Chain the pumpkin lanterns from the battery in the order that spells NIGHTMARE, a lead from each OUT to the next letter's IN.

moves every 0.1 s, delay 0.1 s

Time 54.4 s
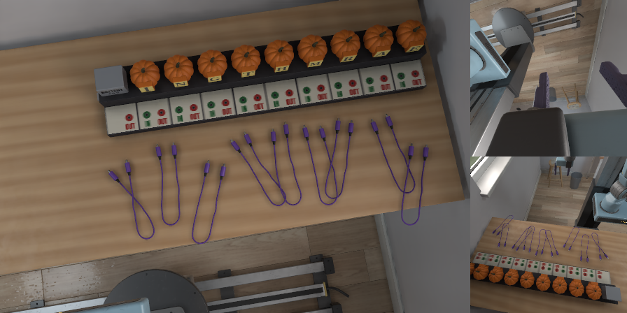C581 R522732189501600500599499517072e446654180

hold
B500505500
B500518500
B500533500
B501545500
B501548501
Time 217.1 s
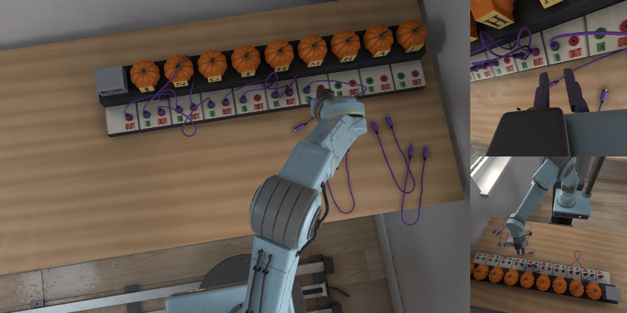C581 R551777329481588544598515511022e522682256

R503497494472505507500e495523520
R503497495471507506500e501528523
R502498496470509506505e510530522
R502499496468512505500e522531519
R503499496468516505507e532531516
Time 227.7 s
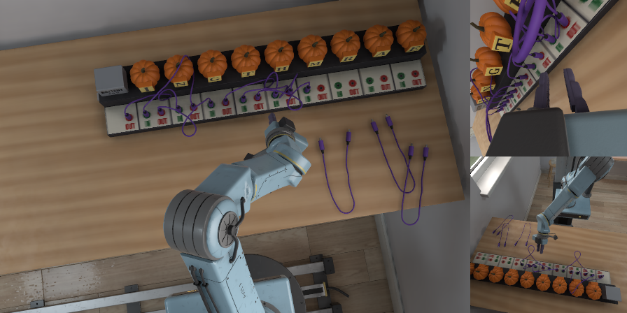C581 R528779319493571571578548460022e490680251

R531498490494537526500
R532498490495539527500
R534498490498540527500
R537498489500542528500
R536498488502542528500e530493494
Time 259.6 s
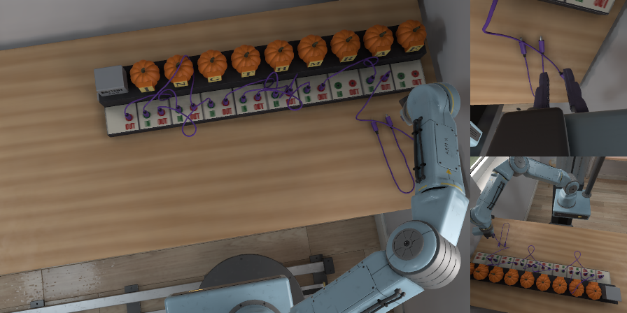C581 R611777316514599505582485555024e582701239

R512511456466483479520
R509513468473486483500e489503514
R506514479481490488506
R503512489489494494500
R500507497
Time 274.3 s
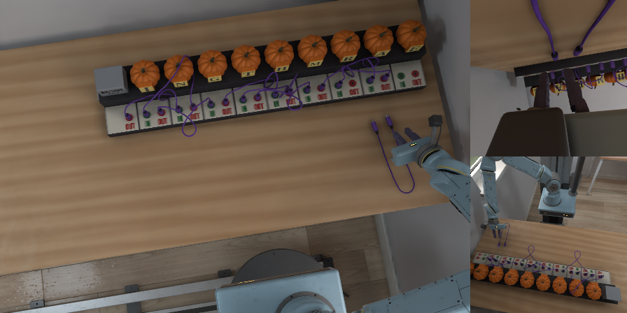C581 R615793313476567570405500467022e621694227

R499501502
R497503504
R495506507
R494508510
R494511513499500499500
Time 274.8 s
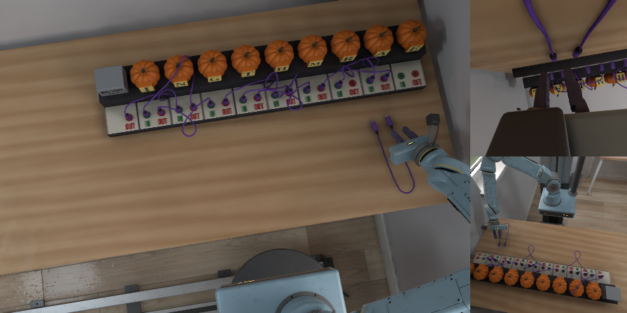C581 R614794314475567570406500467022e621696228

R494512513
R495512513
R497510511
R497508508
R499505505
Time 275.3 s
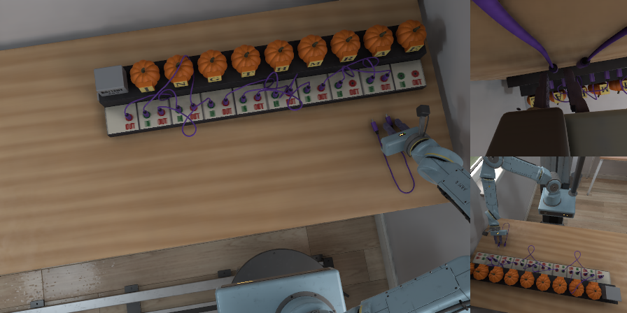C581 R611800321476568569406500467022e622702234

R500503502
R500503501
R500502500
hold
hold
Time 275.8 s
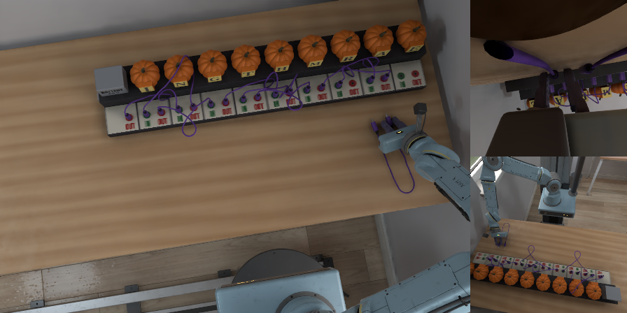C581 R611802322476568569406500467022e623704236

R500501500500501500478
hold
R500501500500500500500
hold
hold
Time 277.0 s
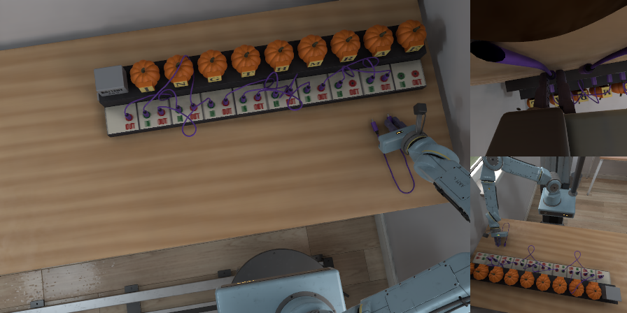C581 R611802322476568570405500468011e623704235

R499477500
R499472500499497498500
R498471500499494494500
R496471501498488488500
R493474501497482483500
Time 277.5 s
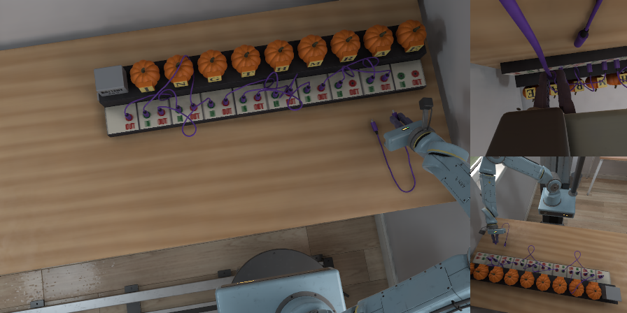C581 R610789322476569568407504464011e614692235

R487481502495474477500
R483489501495467472500
R481495501495461469500
R480499499496457469500
R479500499498454471500
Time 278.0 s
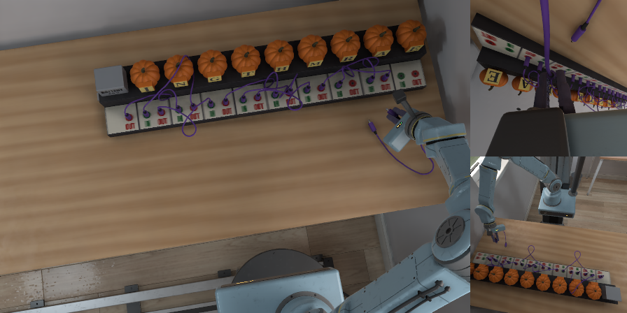C581 R603780323479584551446533423011e593680243

R480500499501454473500
R481500498504454474500
R481500497506453475500
R483500497510454476500
R484501498513456477500
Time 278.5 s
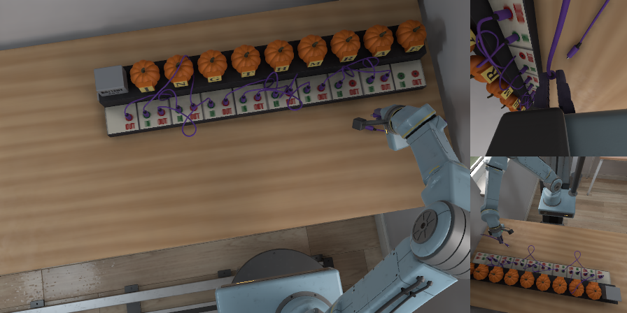C581 R593780322487591539542541419011e585677245

R486501498515457476500
R487501500518458476500
R490502507518463477500
R493504516517470480500
R493507525514477484500
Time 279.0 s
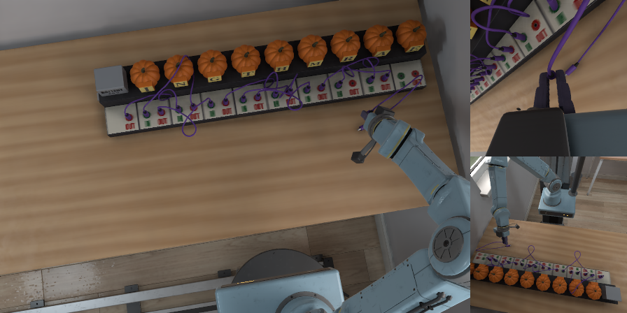C581 R586781322490583556597520487011e593678240

R496508529510485488500
R496508531506491493500
R495507532503496497500
R497507530
R496506527
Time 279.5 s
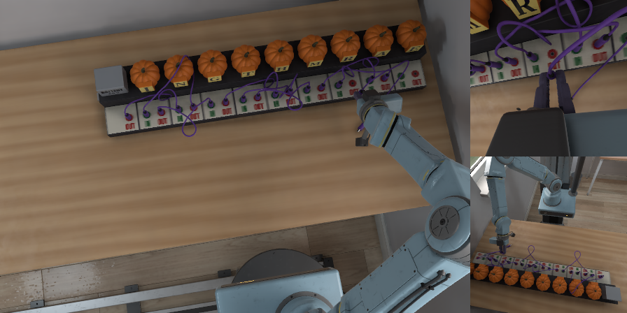C581 R583784338489575566599501516011e595687249

R497504519
R498502510
hold
R500500501
hold
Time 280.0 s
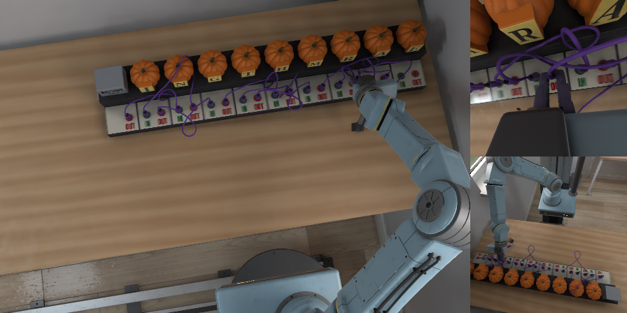C581 R581786346489575566599500516011e592691255

hold
hold
hold
hold
R500502501
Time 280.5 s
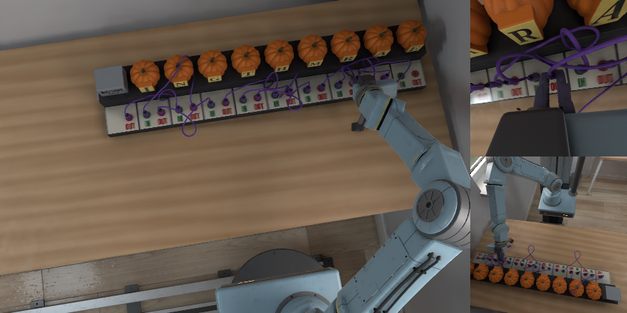C581 R581786346489575566599500516011e592691255

R501505501
R501507501
R501508501
R500510500
R500511500
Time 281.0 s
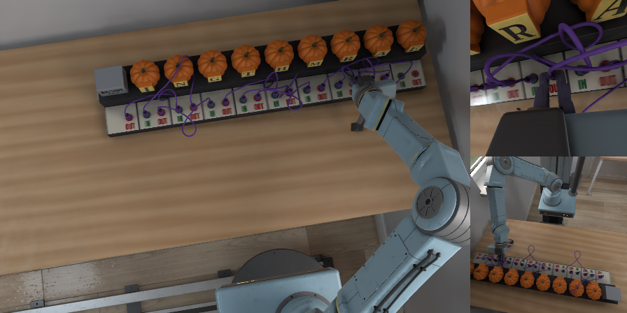C581 R582790347489574566599500516011e593693257

R500510500
R500510500
R500511500
R500511500
hold
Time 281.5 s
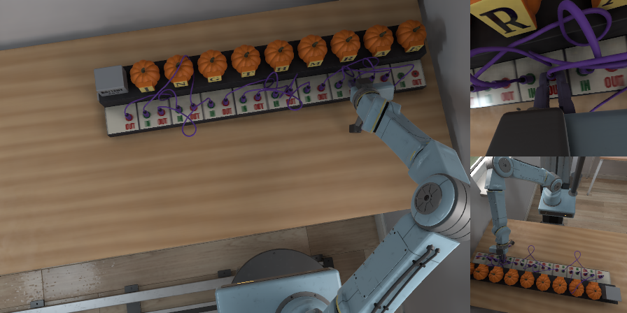C581 R582793347489574567599500516011e593695258

R500505500499500500500
R500502500
hold
hold
hold
R500501500500500500514
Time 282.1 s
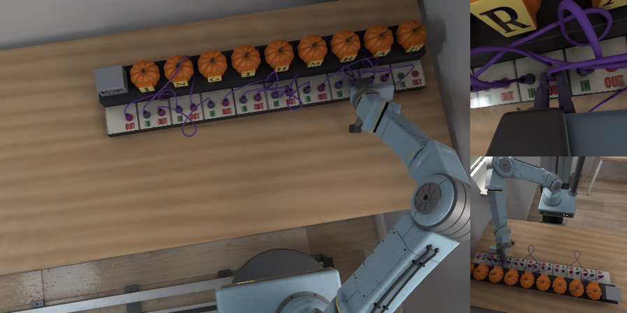C581 R582793347490574567599500516011e593695258

R500500500500500500511
R499500500
R498499500
R498497498
R500494495
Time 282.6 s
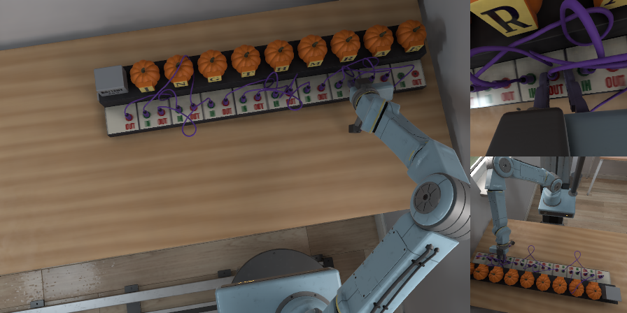C581 R581793347490574567599500516022e593695259

R502487490
R502482486498501500500
R503479483491505502500
R504479481483509505500
R507481479477513508500
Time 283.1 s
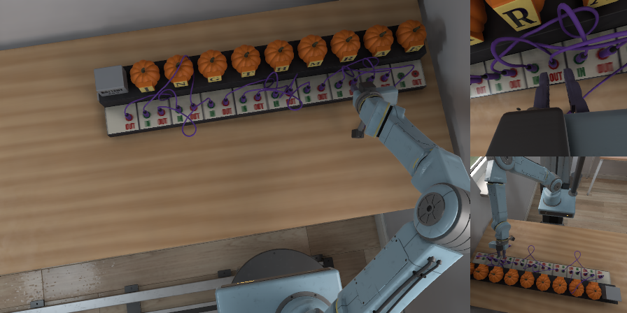C581 R582786341491577563599502512022e591687253

R510485478474515509500
R511486479473515509506e488493500
R511489479473515509500
R513495480472516509500
R513498482471516509500
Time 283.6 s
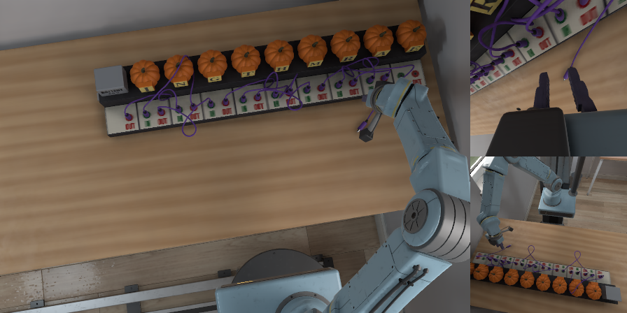C581 R587777329489596526597516482028e583681251

R513501483471515509505
R513505483471516510500
R513509484470516510500
R513511485471516510504
R512514487472516509500
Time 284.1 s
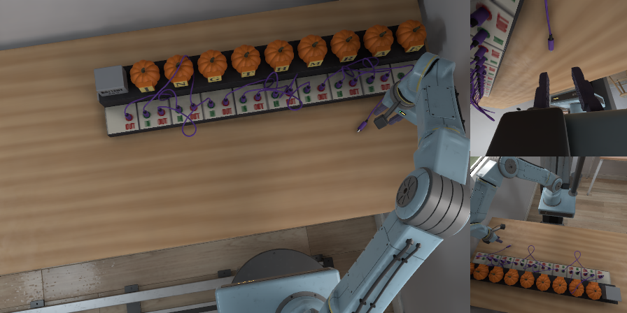C581 R594778320473594480583513446033e585693261

R510516490476513508503
R506514494485508505500
R502509498494503502500
R500504499
hold
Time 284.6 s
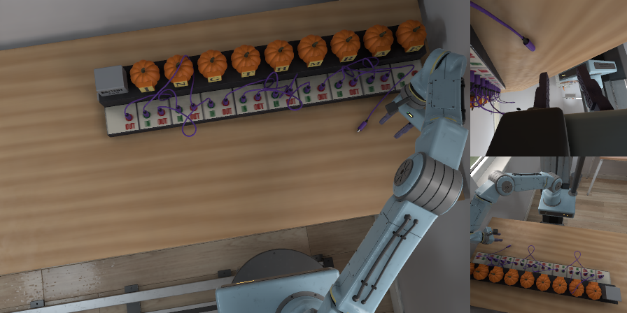C581 R598784316457579457570500429040e591710270

hold
R499501500500500501492
R494504503498499502500
R488508505496497503485
R481514507495495505500
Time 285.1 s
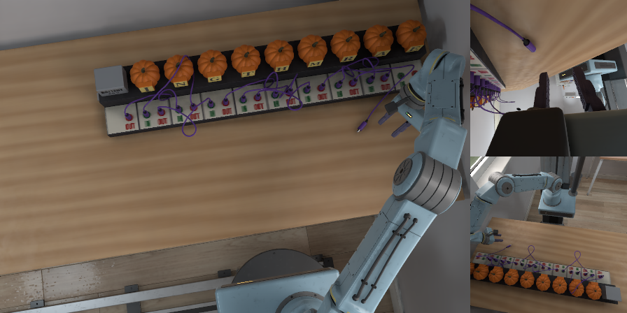C581 R597786316456578456571500429032e591712271

R477519508494494507496
R482523507495496505500
R488525504497498503500
R495520501
R499514501
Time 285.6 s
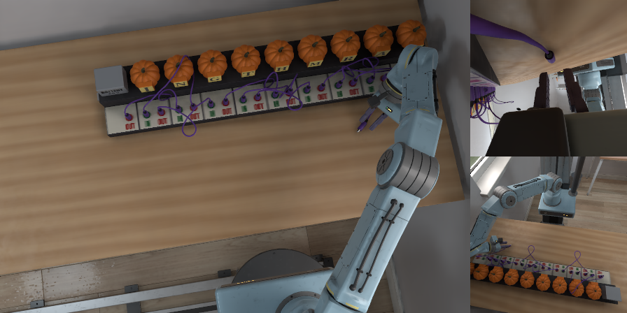C581 R588796319453570446576500435021e587726278

R500509500500500500500
R500506500
R500504500
R500503500
R500502500
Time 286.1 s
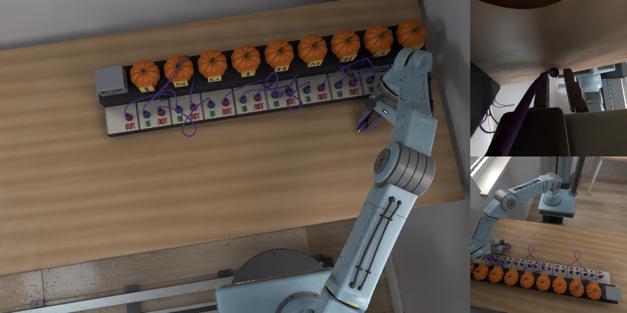C581 R587801320453569445576500435021e587729278

R500501500
R500500500500500500478
hold
hold
hold
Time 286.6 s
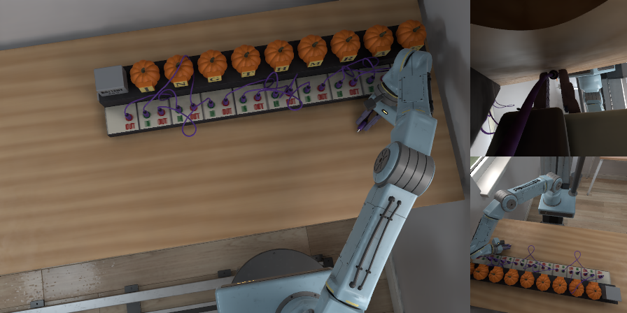C581 R587801319453569445576500435012e588729279

hold
hold
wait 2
R500497500
R500493500
R500484500
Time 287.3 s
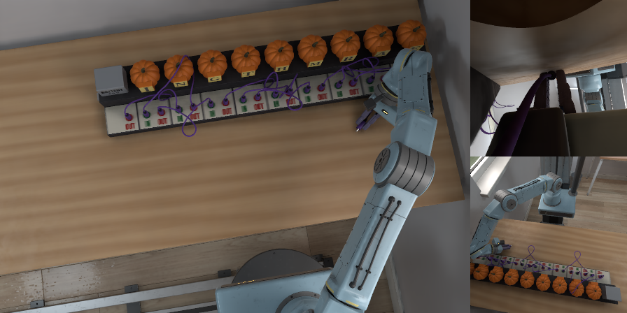C581 R587801319453569445576500435011e587729278

R500477500501499500500
R501472501506497498500
R504471504513494496500
R511470512524489493500
R519473522533486491500e501453476
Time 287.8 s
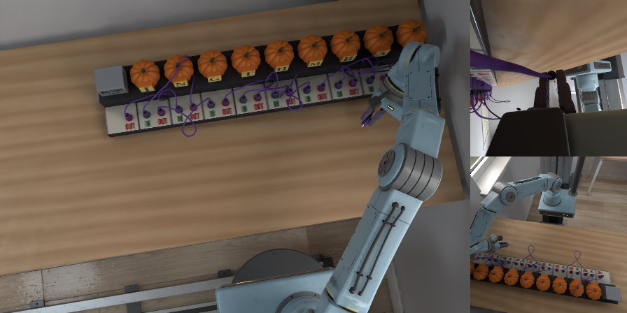C581 R588789320457576450579504439011e586717275

R524480528536485490500e506461475
R527489531535486490500
R526495532534486490500
R526498531534486491500
R526499531535486491500
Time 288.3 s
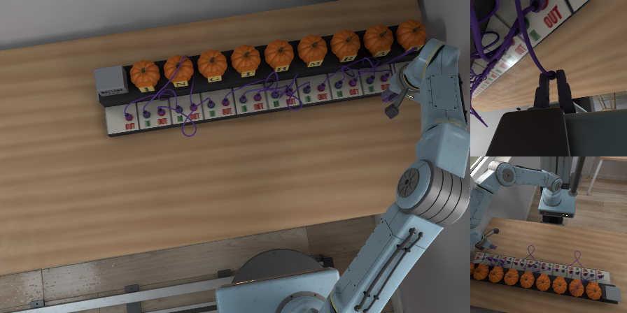C581 R600780335480598497594518471011e589699264

R525501529534487491500
R524501528534487491500
R520503524532487492500
R515506518529488492500
R509509510523491494500
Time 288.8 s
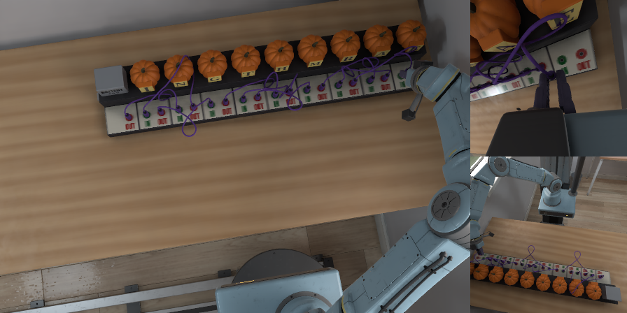C581 R613780350489585551599509506011e603698253

R504511504514495497500
R501511501506498499500
R499509500
R500506500
hold
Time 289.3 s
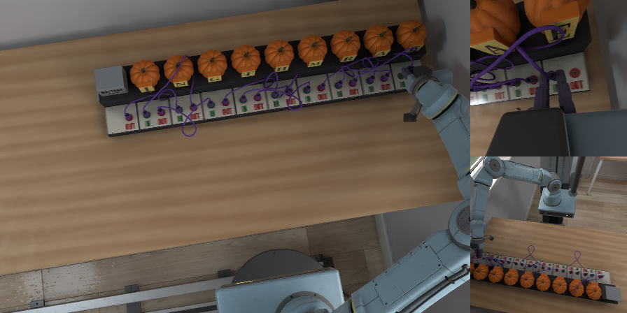C581 R615785352489572568599500516011e614705248

hold
hold
R500501500
R500502499
R500505499
R500508500
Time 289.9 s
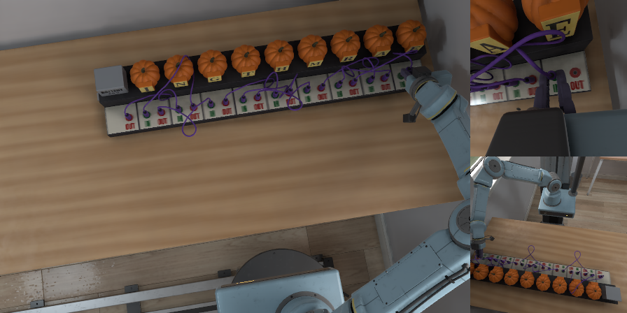C581 R615786352489572568599500516011e614706248

R500510500
R501511500
R501511500
R500511500
R500511500
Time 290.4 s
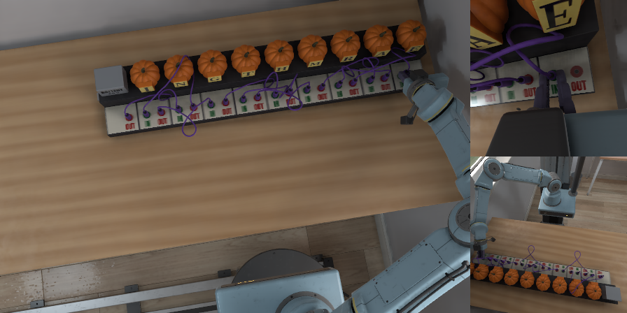C581 R615791352489572568599501516011e616709249

R500512500
R500511500
R500508500
R500506500
R500503500
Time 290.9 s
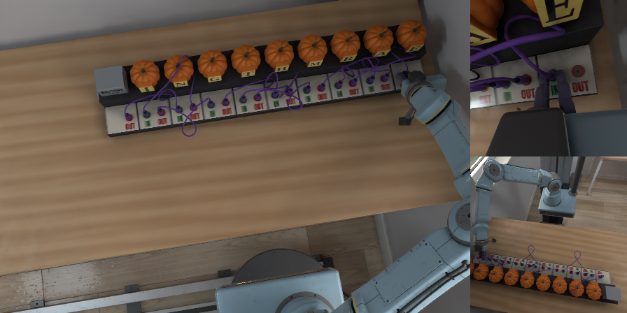C581 R615793352489571569599500516011e616711250

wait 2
R500501500500500500514
R500500499500500500510
R499500499
R498500499
R498498497
R498494494
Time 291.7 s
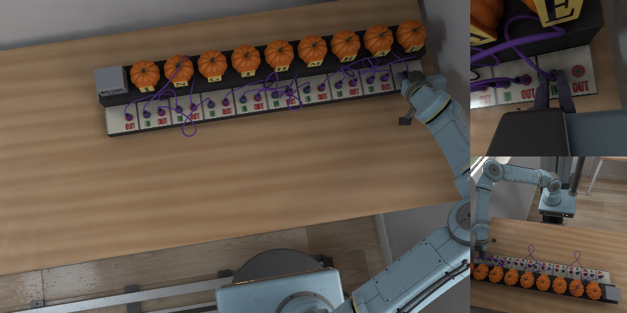C581 R615793352489572569599500516011e616711250

R501485489
R503478484
R503473480
R503470478
R503470478
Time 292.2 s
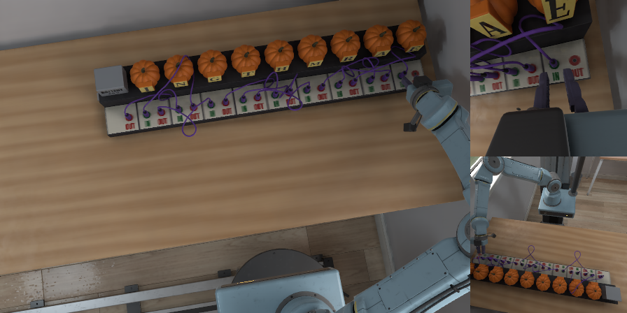C581 R615784345489572569599500516021e616702243

R503469478
R503472479
R503475482
R502483488
R501491494
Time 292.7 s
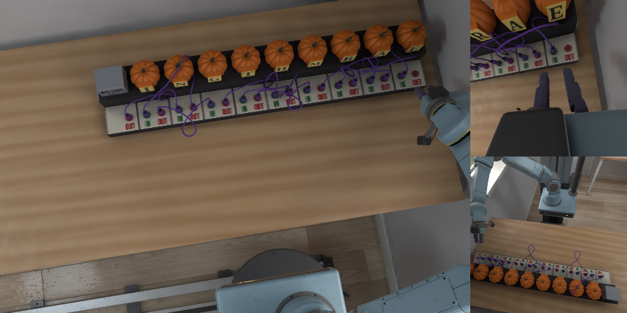C581 R617769334489572569599500516021e615690229

R501497498
R501499499
hold
hold
hold
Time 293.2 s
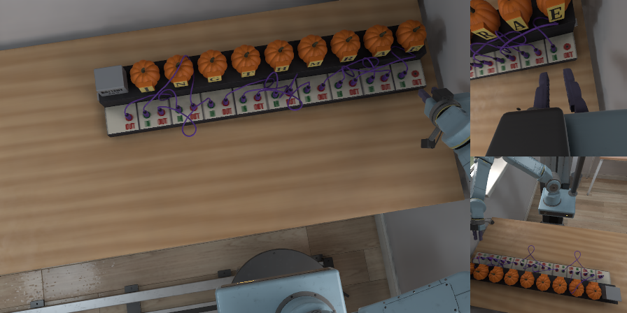C581 R617766332489572569599500516021e615688227

hold
hold
hold
hold
hold
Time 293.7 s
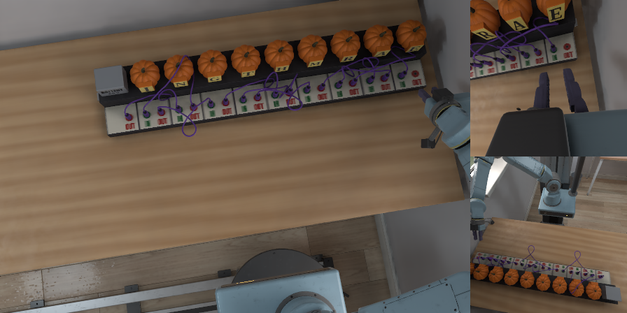C581 R617766332489572569599500516021e615688227

done
